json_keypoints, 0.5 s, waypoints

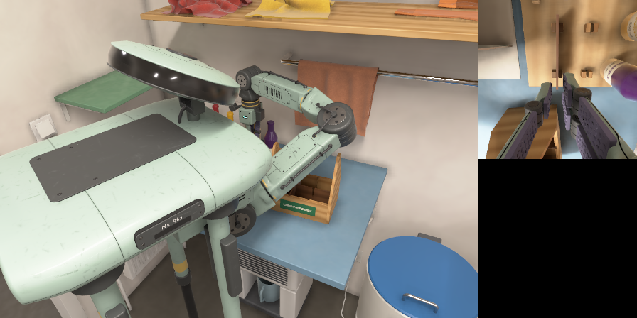R 534 273 162, 0 0 -100, 94 35 0, 14. Base. Camera -157 -571 817, 49 67 -56, 78 -63 -6
{"arm": {"points": [533.8, 272.6, 282.2, 517.9, 266.8, 162.2, 549.7, 278.7, 162.2]}, "base": [0.0, 0.0, 0.000]}

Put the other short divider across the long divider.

{"arm": {"points": [534.1, 271.9, 192.6, 518.1, 266.1, 72.6, 549.9, 278.2, 72.6]}, "base": [0.1, 0.0, 0.000]}
